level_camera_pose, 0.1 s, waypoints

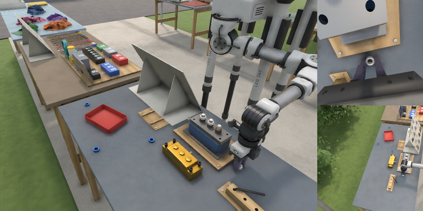R 299 625 504, 0 100 1, 82 -1 58, 24. Base. Camera 639, 0 58 82, 100 0 0
R575656376500600501582499558024 B500500500

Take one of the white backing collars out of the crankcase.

R575656376500600500581500558038
